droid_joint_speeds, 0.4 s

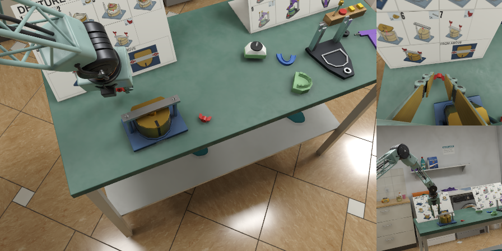R joints -36 57 85 40 24 -74, 795 660 72, 11 40 -91, 97 -26 0, 38. Torso joints 227. Camera 756 63 832, 21 45 -87, 91 -41 1

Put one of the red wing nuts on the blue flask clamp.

[-0.08, 0.06, -0.43, -1.12, 0.75, 0.53, 0.84, 0.000]
